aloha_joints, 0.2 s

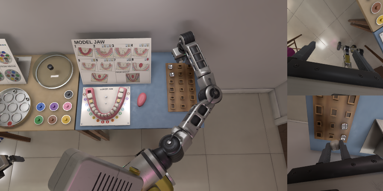R joints 64 79 -53 66 -100 99 0, 393 -605 143, 0 -1 -100, 26 96 -1, 25. L joints -24 125 26 97 121 -84 21, 414 375 259, 0 0 -100, 0 -100 0, 110. Torso joints 419. Base. Camera 60 -99 1207, 26 -19 -95, -61 -79 -1
[-0.419, 2.182, 0.452, 1.698, 2.115, -1.466, 0.362, 1.00, 1.120, 1.371, -0.920, 1.151, -1.745, 1.720, 0.006, 0.23, 0.419, 0.000, 0.000, 0.000]

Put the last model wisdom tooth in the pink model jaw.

[-0.418, 2.181, 0.452, 1.698, 2.115, -1.466, 0.362, 1.00, 1.158, 1.334, -0.962, 1.312, -1.713, 1.745, -0.075, 0.00, 0.419, 0.000, 0.000, 0.000]
